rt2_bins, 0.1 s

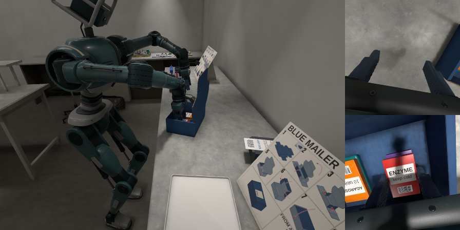R 470 -6 46, 13 -1 -99, -19 -98 -1, 49. L 472 303 137, 21 1 -98, 1 -100 0, 80. Base. Camera 586 -865 551, -17 86 -47, 98 18 -4

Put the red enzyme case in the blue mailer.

0 128 127 124 128 128 128 113 128 128 128 128 128 128 71 128 128 128
